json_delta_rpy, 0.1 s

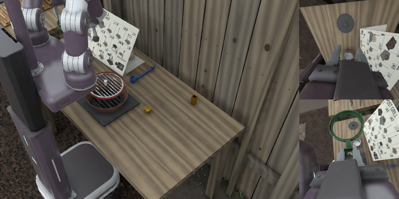R 280 140 404, 0 72 -69, 100 -1 -1, 24. L 363 490 282, -1 -1 -100, 96 -26 0, 50. Base. Camera -440 -1177 1427, 46 51 -73, 74 -67 0

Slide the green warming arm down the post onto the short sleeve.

{"right": {"position": {"x": -0.8, "y": -0.6, "z": -3.9}, "grip": 0.00}, "left": {"position": {"x": -0.7, "y": 2.0, "z": -9.9}, "rotation": {"roll": -0.1, "pitch": 0.0, "yaw": -1.5}}}
